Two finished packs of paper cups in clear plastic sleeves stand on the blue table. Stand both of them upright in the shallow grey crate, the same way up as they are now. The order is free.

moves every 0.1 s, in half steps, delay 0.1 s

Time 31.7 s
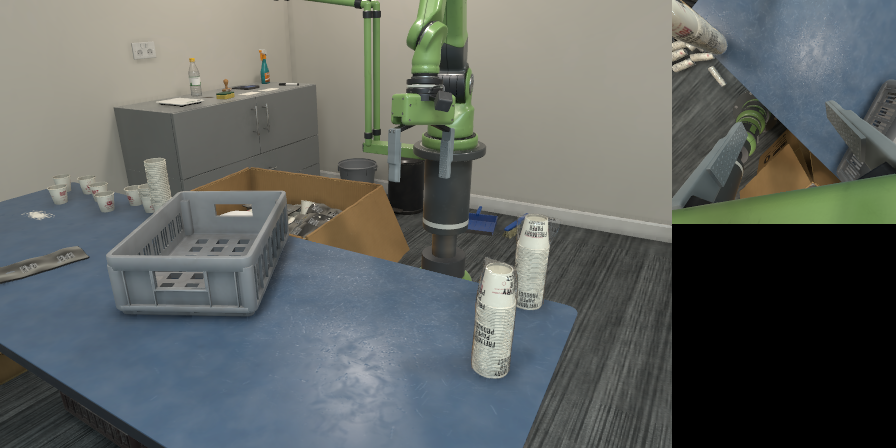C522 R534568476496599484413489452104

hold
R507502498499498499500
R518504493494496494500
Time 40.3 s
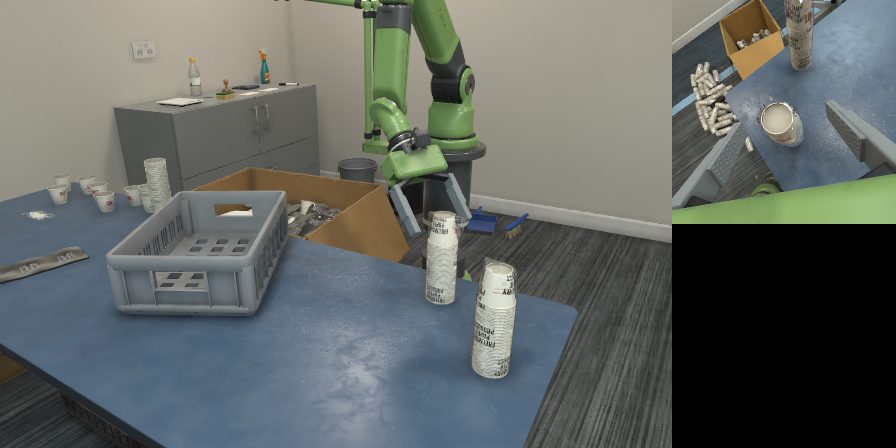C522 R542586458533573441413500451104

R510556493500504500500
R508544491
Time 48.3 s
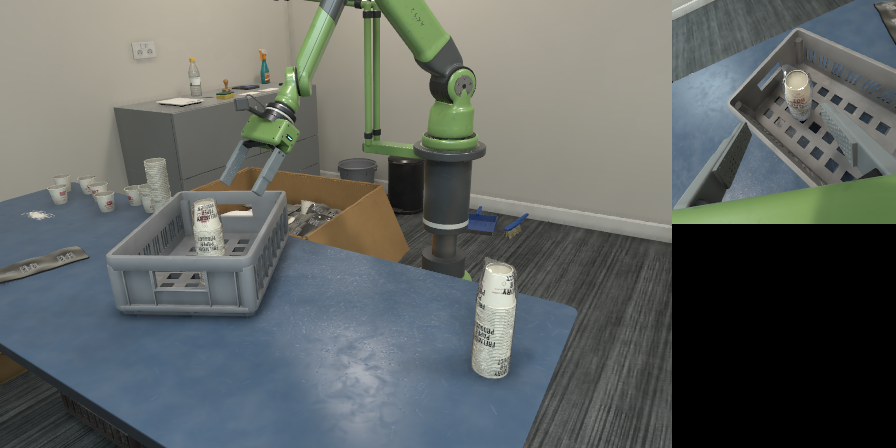C522 R451572481454573449426500567098

R607504433497476500500
R607506433497476500500
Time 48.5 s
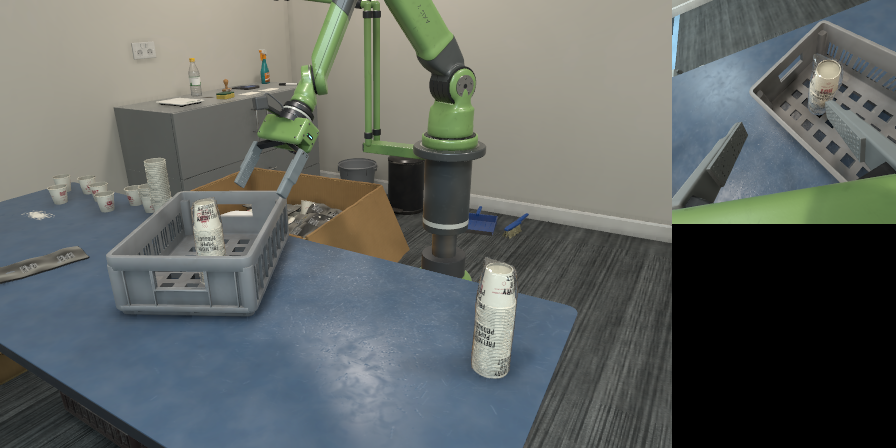C522 R462571475459573446421500561104

R605506432497474500500
R605504432497472500500
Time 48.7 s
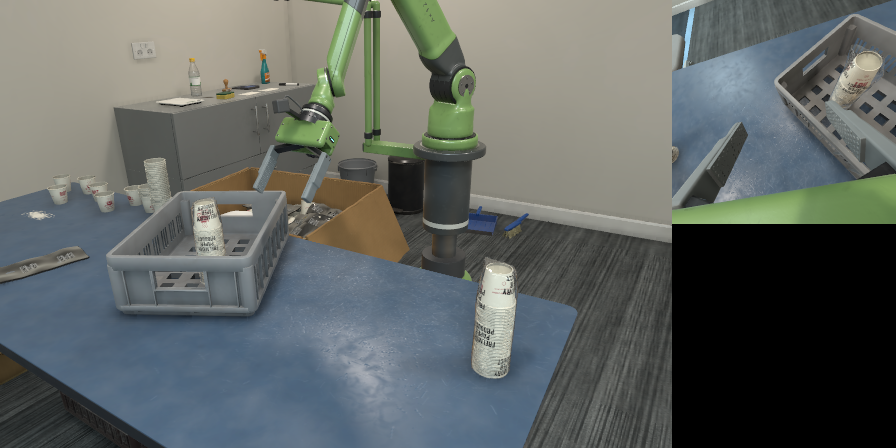C522 R473572468463572442416500554104

R607504433497470500500
R608506432500470500500
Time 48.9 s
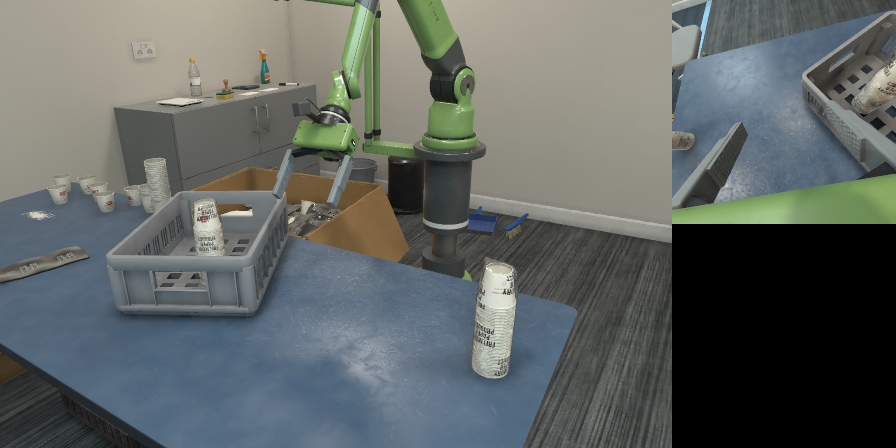C522 R484572461469572438411500545104

R607506433499470499500
R607506433497470500500
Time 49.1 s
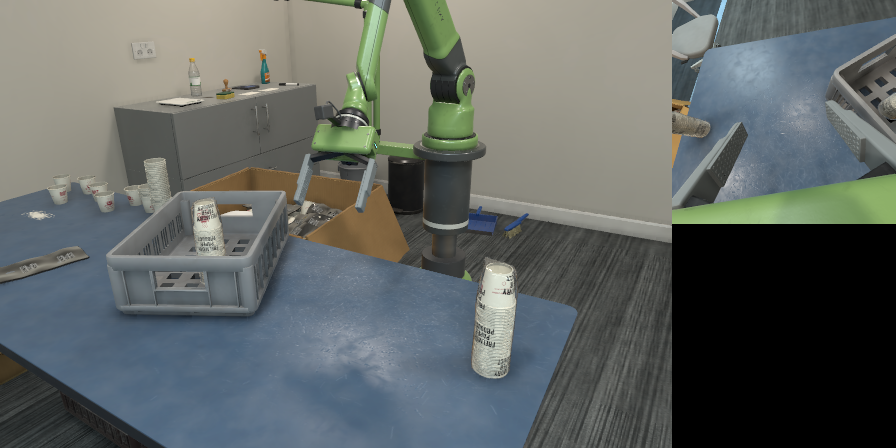C522 R495573454475572435407500536104

R607506433497470500500
R607506433497472500500
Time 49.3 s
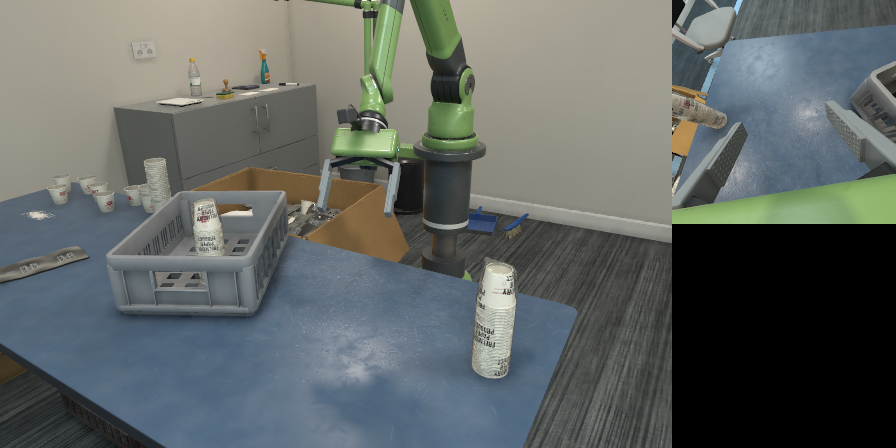C522 R506573448482571432403500526104

R605504435497472500500
R604504436497472500500
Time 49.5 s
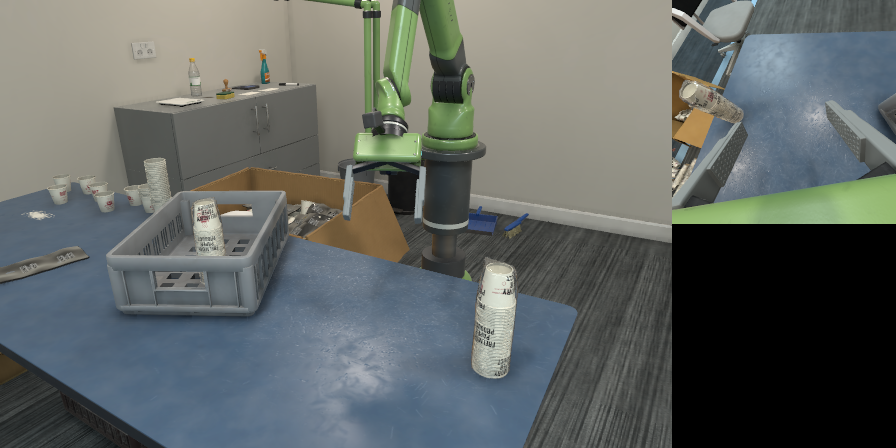C522 R517574441489570430401500516104

R604504434499474499500
R604504436499476499500
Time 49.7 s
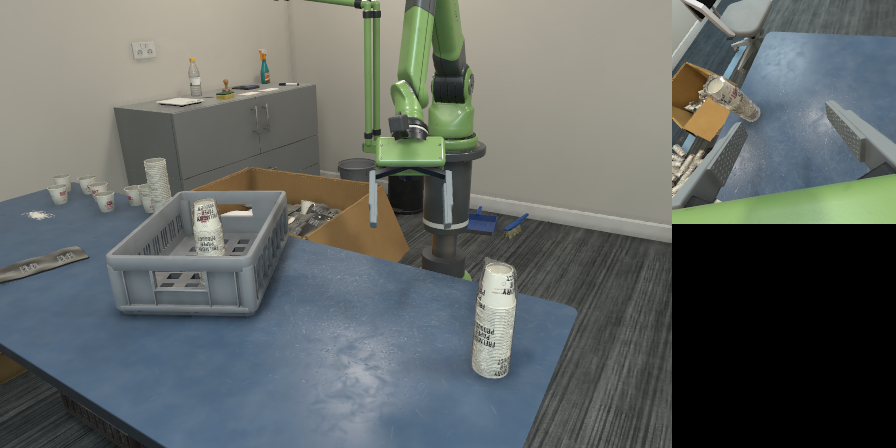C522 R528574434495570429400500506104

R598504439497478500500
R588504446499482501500
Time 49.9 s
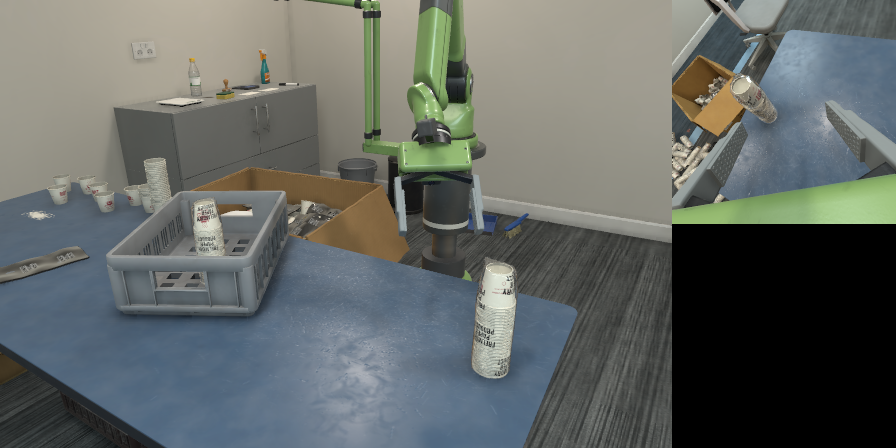C522 R538575428501570428400500498104

R566502458500486500500
R542500474499492499500
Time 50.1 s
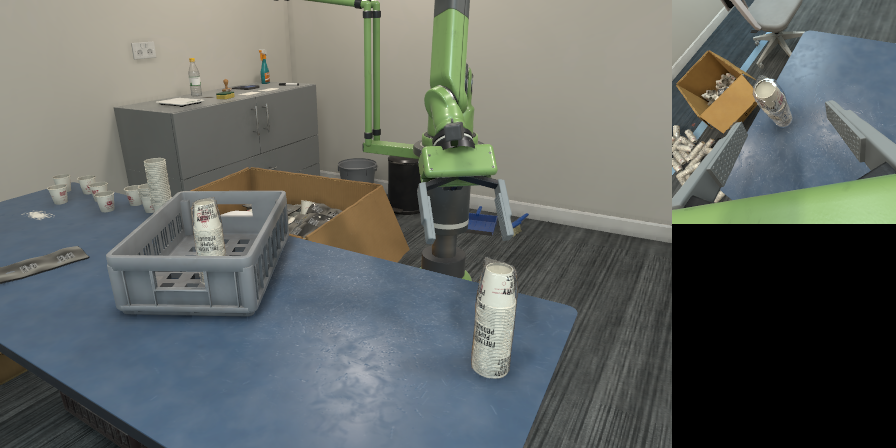C522 R547575422505569428400499492104

R521500487499496499500
hold
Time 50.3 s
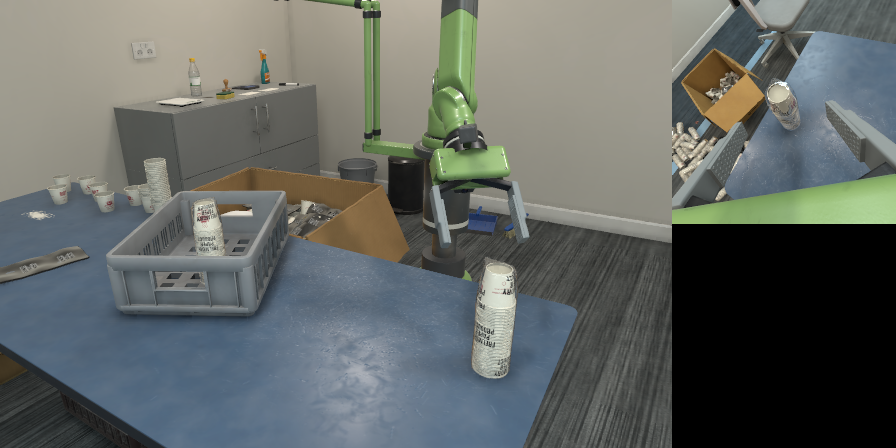C522 R551575420507569428401500490104

hold
hold
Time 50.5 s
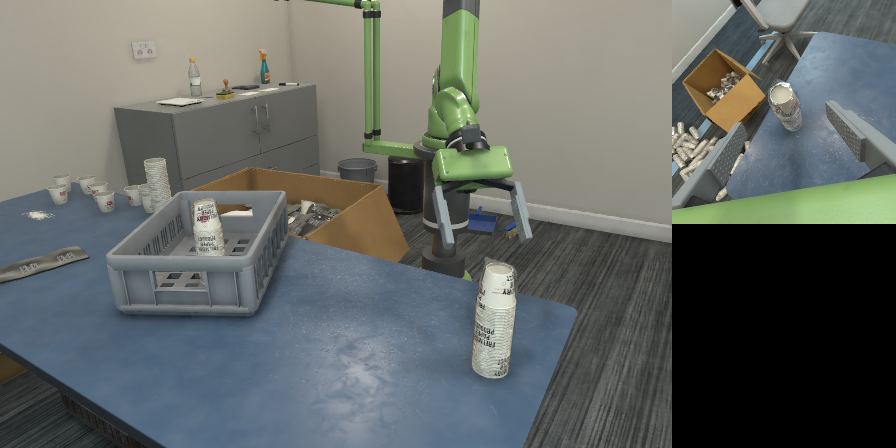C522 R551575420507569428401500490104

hold
R498512493
R501526484
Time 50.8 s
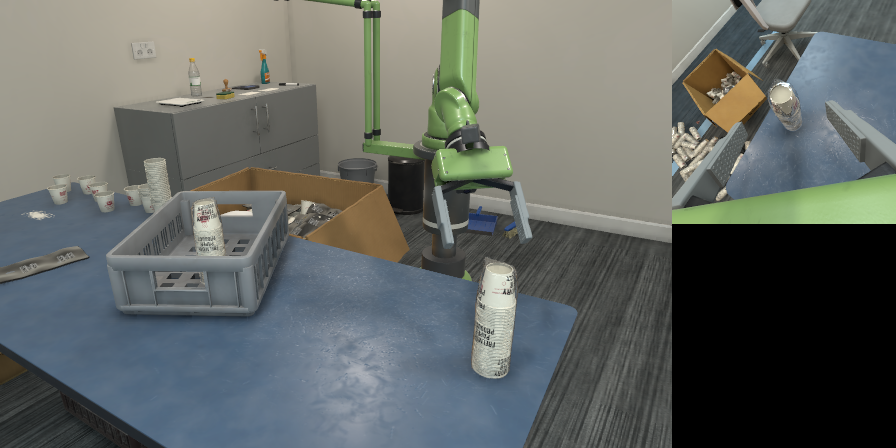C522 R551575420508569428401500490104

R505548469
R506564456
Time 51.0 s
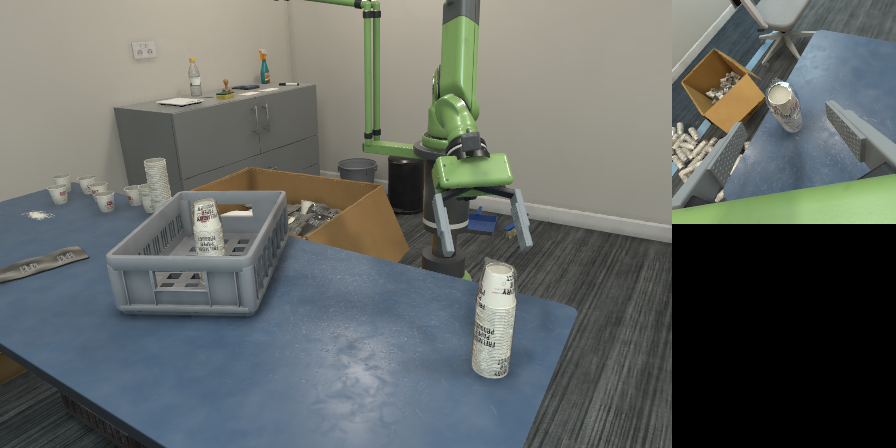C522 R551579418507569428401500490104

R506570453
R506566456
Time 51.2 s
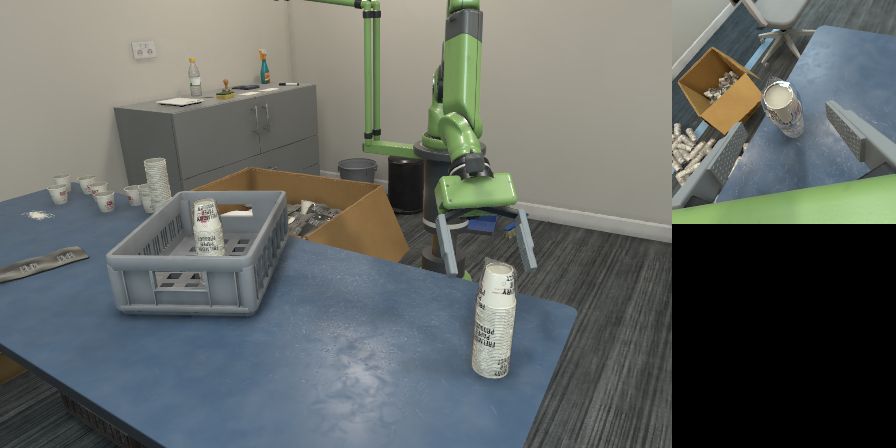C522 R552586413508569428401500490104

R505556463
R502544472
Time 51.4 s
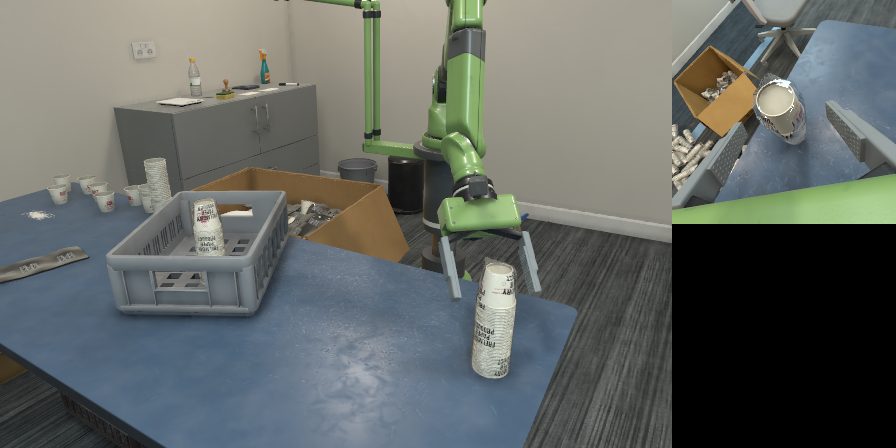C522 R552593408508569428401500490104

R501530482
R501520487
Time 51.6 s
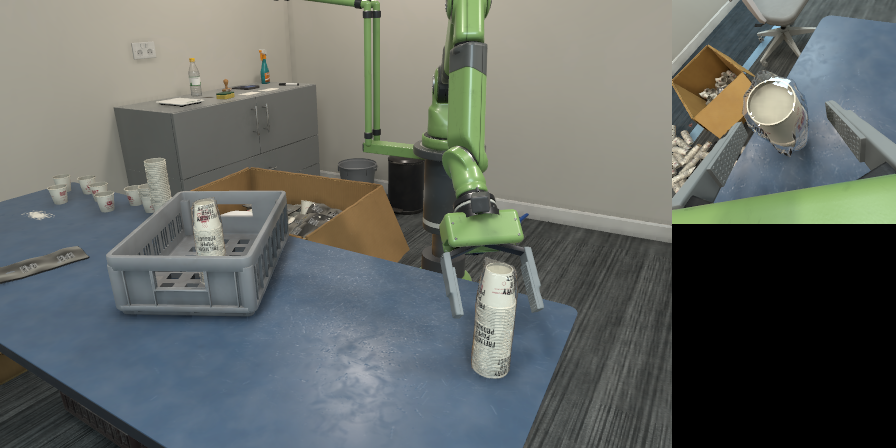C522 R552597406508569428401500490104

hold
hold
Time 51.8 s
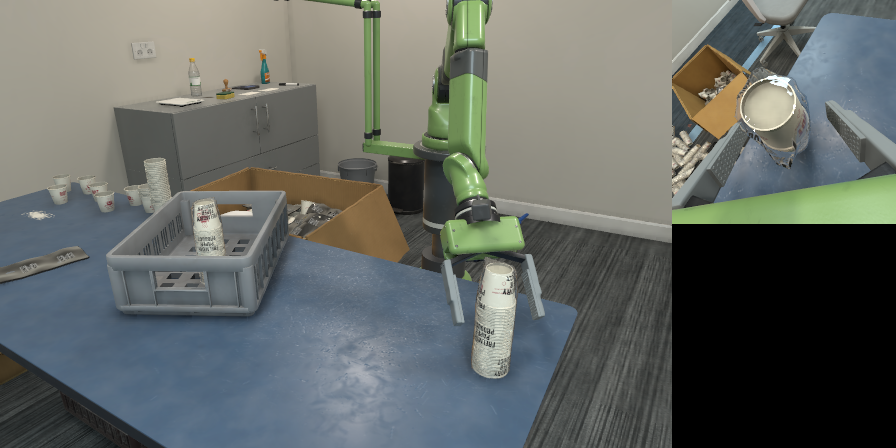C522 R553599405507569428401500490104

hold
hold
R500500500500500500460
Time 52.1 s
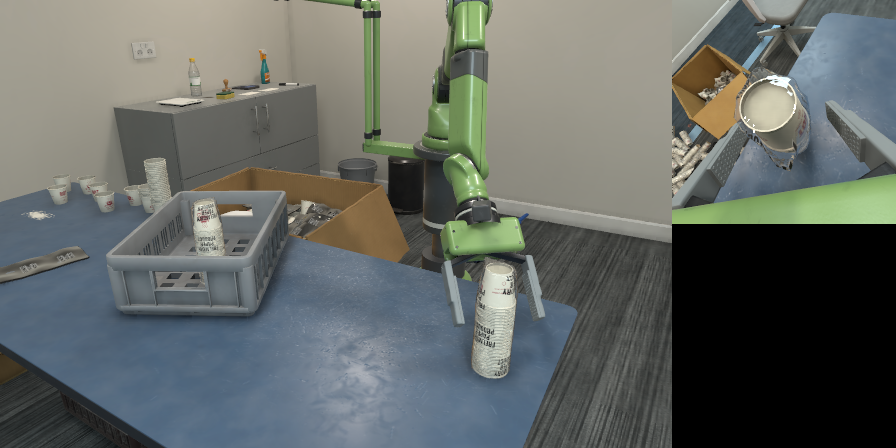C522 R553599405507569428401500490104

R500500500500500500460
R500500500500500500460
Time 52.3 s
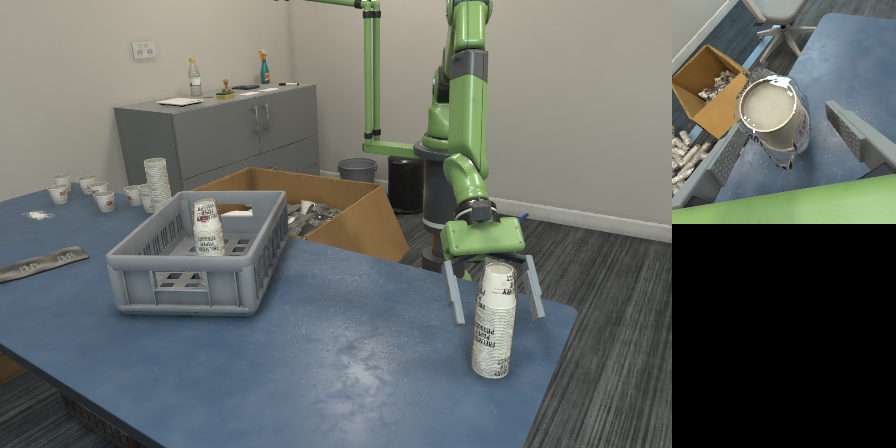C522 R553599405507569428401500490100

R500500500500500500460
R500500500500500500467
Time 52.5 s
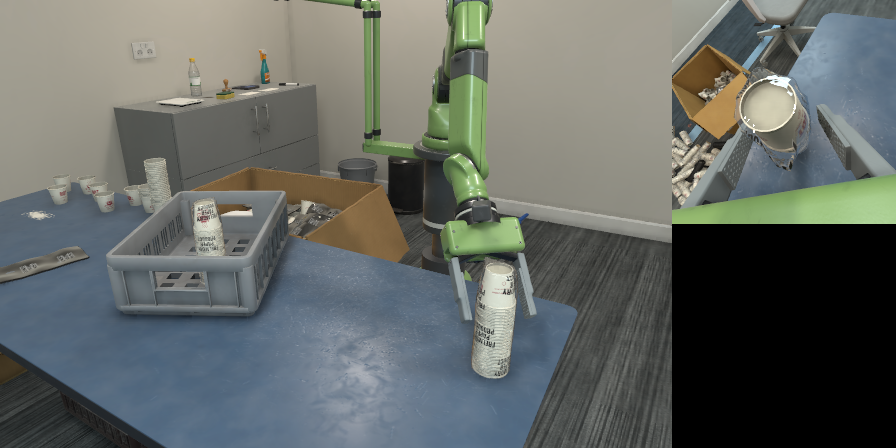C522 R553599405507569428401500490074

hold
hold
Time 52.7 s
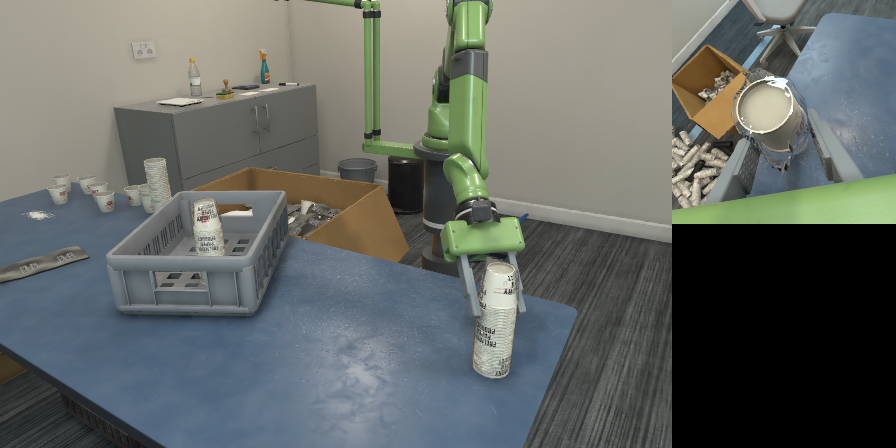C522 R553599405507569428401500490052

hold
R499498501
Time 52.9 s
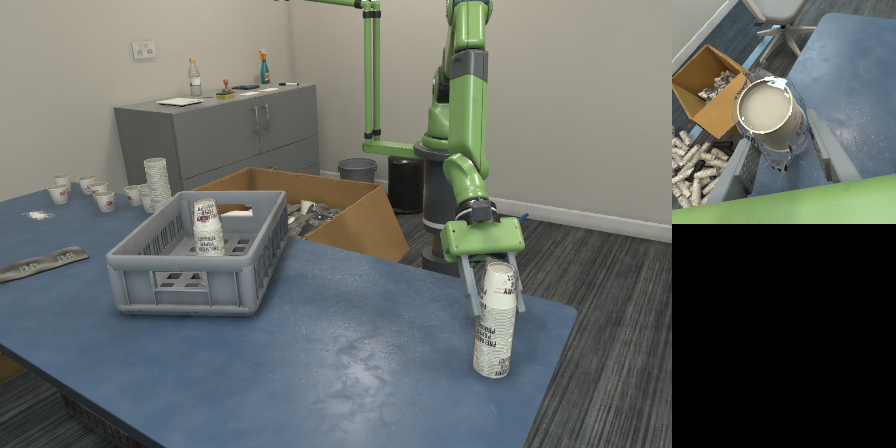C522 R553599405507569428401500490051

R496490504
R489478509
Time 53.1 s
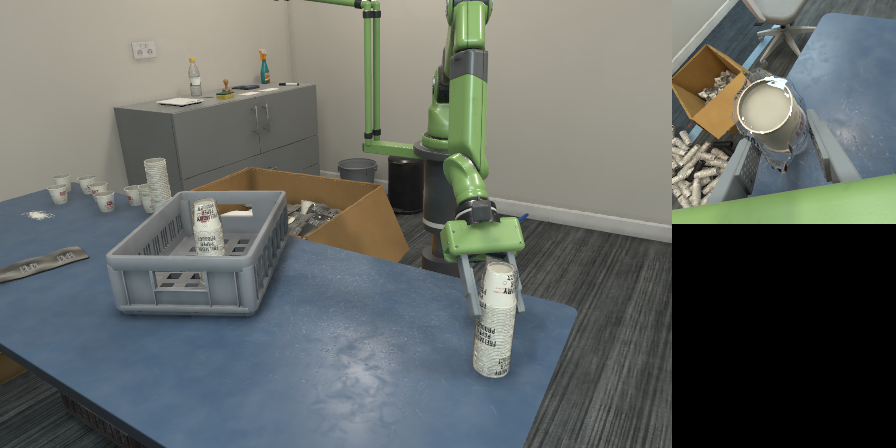C522 R553598405507569428401500490051

R473466522
R455458537
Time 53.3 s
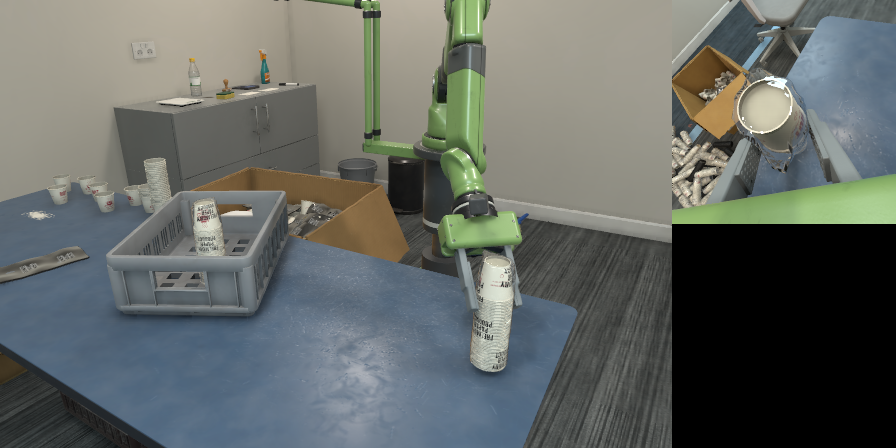C522 R551596406507569428401500490051

R437452550500504500500
R429454559500510500500
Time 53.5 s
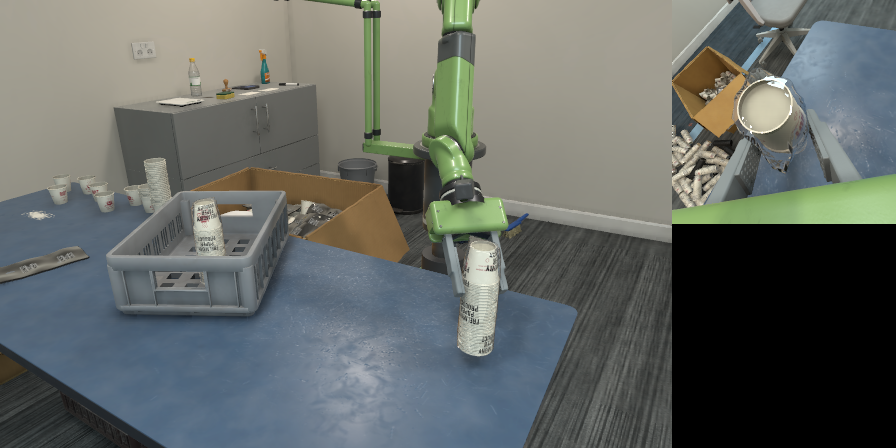C522 R546591410507569428401500490051

R423458562500516500500
R420460565500520500500
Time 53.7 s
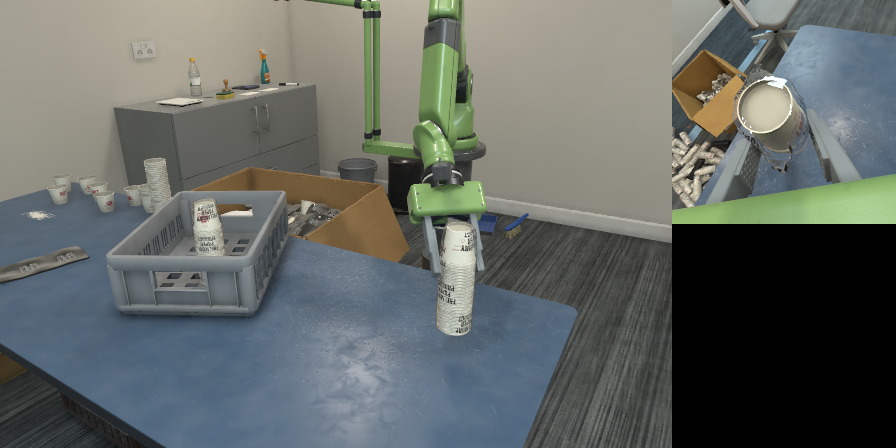C522 R538586417504569428400500494051

R422462563500522500500
R424466560500522500500
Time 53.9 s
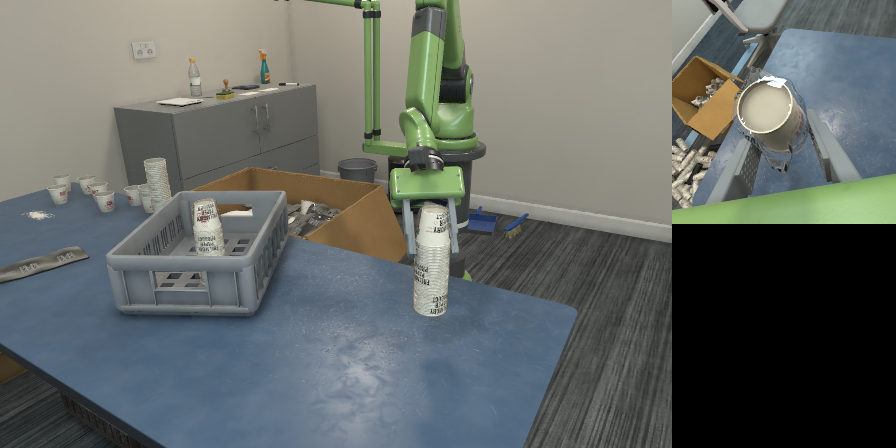C522 R530582424499569428400500501051

R438474546501518501500
R458484532501512501500
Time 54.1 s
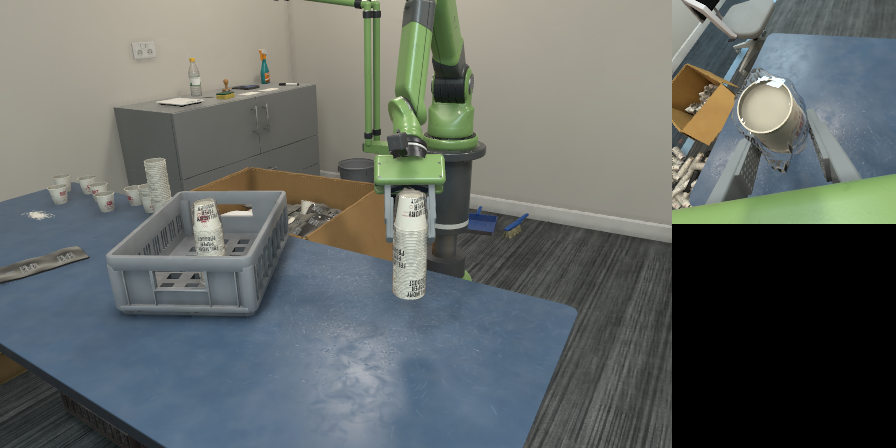C522 R522579430494569428400500509051

R479492516
R493498507500502500500
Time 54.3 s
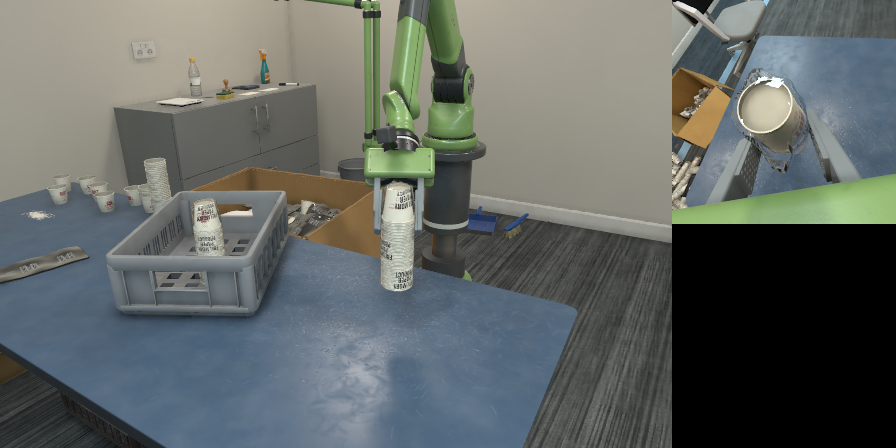C522 R519577432491569428401500512051

hold
hold
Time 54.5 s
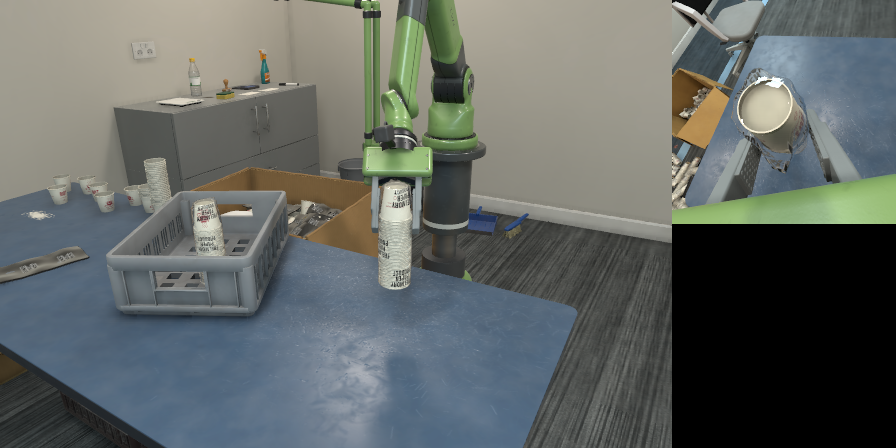C522 R518577433491569428401500513051

hold
R489494509500502500500
R473488522500506500500
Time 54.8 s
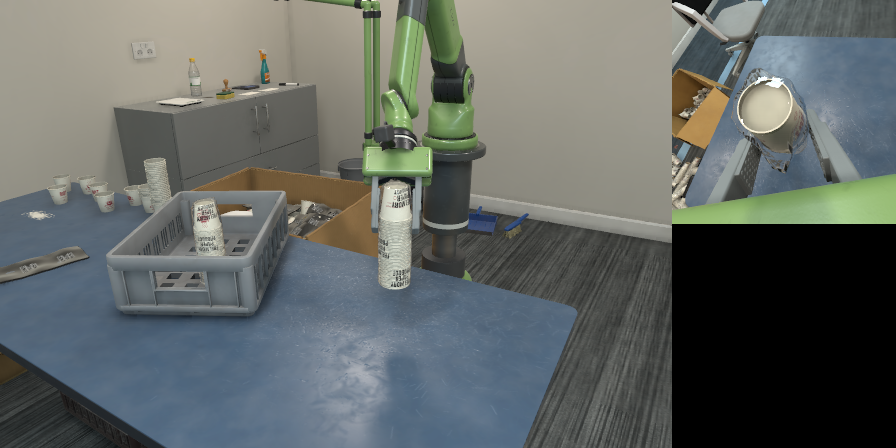C522 R518577433491569428401500513051

R448480542500512500500
R430476558500518500500
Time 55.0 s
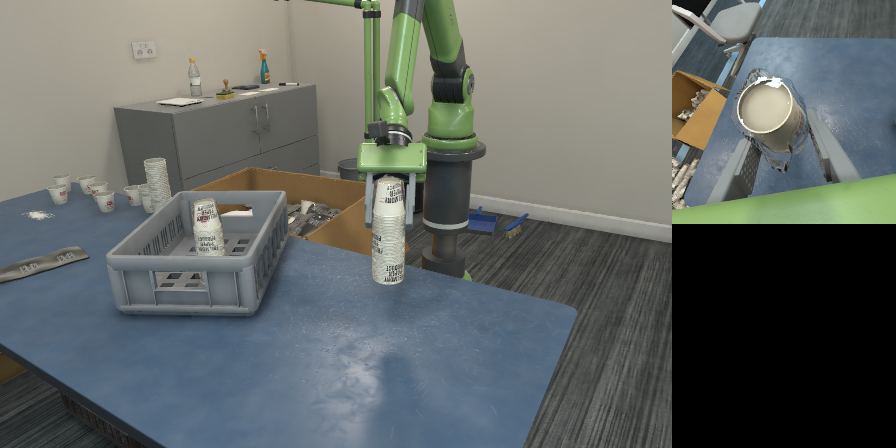C522 R515576436489569429401500515051

R417472568500522500500
R412472571500524500500
